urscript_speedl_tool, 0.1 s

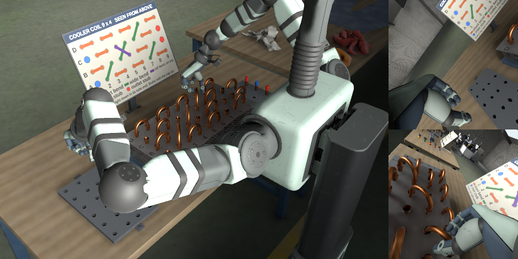R -9 796 1207, 11 98 -18, -99 9 -11, 24, tips 14 -1 105, 16 35 97, 4 35 94, -8 28 56. L -301 724 798, 0 100 -1, 74 -1 -67, 18, tips 13 -4 104, 16 -35 98, 4 -35 94, -8 -27 57. Base. Camera 1838, 0 63 78, 100 0 0

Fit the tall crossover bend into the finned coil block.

speedl(in_tool([0.000, 0.000, 0.000, 0.00, 0.00, 0.00]), a=5) # right
rq_move(193) # right
set_thumb([0.001, 0.046, 0.002]) # right
set_index([0.000, 0.000, 0.000]) # right
set_middle([0.000, 0.000, 0.000]) # right
set_ring([0.000, 0.000, 0.000]) # right
speedl(in_tool([0.000, 0.000, 0.000, 0.00, 0.00, 0.00]), a=5) # left
rq_move(199) # left
set_thumb([0.000, 0.000, 0.000]) # left
set_index([0.000, 0.000, 0.000]) # left
set_middle([0.000, 0.000, 0.000]) # left
set_ring([0.000, 0.000, 0.000]) # left
set_base([0.000, 0.000, 0.00])
